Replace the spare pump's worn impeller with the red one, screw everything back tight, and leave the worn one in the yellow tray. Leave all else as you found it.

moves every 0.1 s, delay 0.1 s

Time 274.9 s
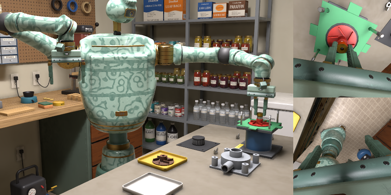C511 R419548575500600501402500480110e352488603 L622587600500600500426500568025e600525668

L500499501500559501500
L501499501500559501500
L501499501500559500500
L501499501500558500500
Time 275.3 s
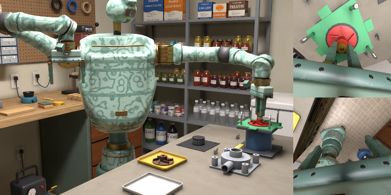C511 R419548575500600501402500480110e352488603 L622587600500600500506500600025e600524668

L501499501500554500500
L501499501500535500500
hold
hold
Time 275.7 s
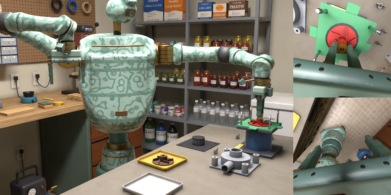C511 R419548575500600501402500480110e352488603 L622587600500600500555500583025e600524668

L501499501499500500500
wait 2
L501499501500499500510
L501499500500499500508
hold
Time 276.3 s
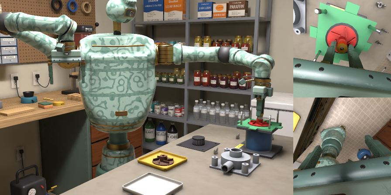C511 R419548575500600501402500480110e352488603 L622587600500600500555500583035e600524668

hold
L499500501500496500513
L499500501500476500500
L500499500500453500500
L500499500500442499500
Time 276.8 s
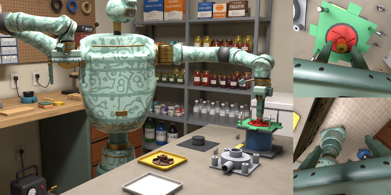C511 R419548575500600501402500480110e352488603 L622587600500600500533500594048e600525668

L500500501501441499500
L500500501501441500500e500498501
L500500500500442500500
L500499500500441499500
